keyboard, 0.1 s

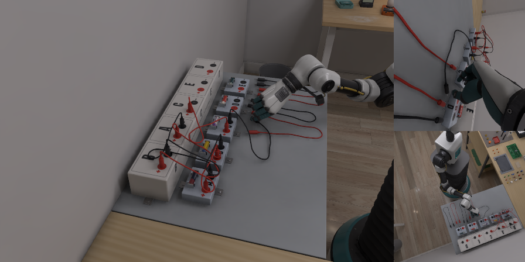R 184 716 973, -60 72 35, -48 2 -87, 13, tips 15 27 124, 15 67 125, 6 44 74, -10 40 66, -21 39 60. Base. Camera 1576, -1 63 78, 100 2 0

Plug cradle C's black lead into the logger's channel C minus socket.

> d1 w2 e6 x1
